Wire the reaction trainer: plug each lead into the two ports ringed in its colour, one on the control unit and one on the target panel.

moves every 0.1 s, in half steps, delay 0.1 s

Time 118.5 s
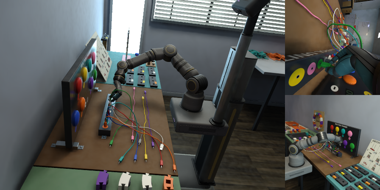C529 R475664527443575465553500415002t513528604i513548605m506537559e556604590

Rt501511497m500500497
hold
hold
R500500502502500502500t502519493i503482492m500500498
R498502502504500503500t504529485i506472484m500500498
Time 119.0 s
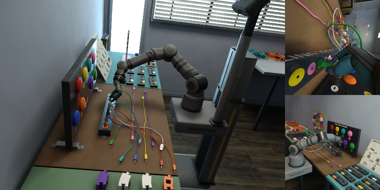C529 R475664527443575465553500415001t513529604i513548605m506537556e556604590

R498506502506500503500t504530484i506470482m500500498
R495514503508500503500t504530484i503469481m500501498
R495516505508500503500
R495520505
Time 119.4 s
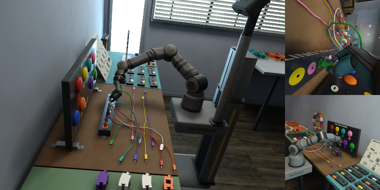C529 R475664527442574467553503415000t512531603i514548605m506537554e556603589

R495522507t506529484
R495524507
R495524505
hold
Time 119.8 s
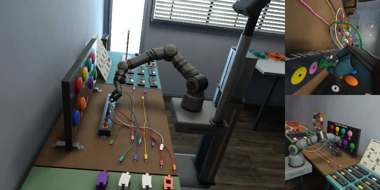C529 R475665527441574468553505415000t511531603i513549605m506538553e556604589

R494516501t505529484
hold
hold
hold
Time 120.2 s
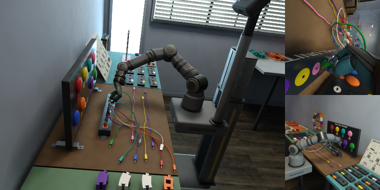C529 R475667527441574468553505415000t512531603i514549605m506538553e556604589

R495504503t504527487i506471484
R497500504t502518493i503479491
Rt500506498i501493498
Rt500499500i500500499
R498502502t500499500i499501500
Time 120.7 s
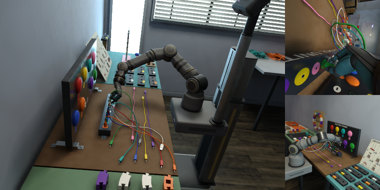C529 R475667527441574468553505415002t512530604i514551606m506538553e556604589

Rt500498500i500501500
Rt500498500i500501500
Rt500496500i500502499
hold
Ri500502499
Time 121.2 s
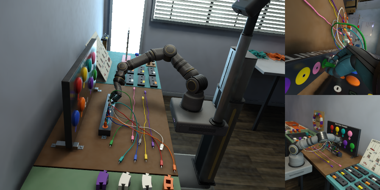C529 R474667528441575468553505415006t512527604i513553605m506538553e556604589

Ri500501500
R500498500t500499500m500499504
R500486498498500498500t501499501m500500505
R500474498497500493500m500500505
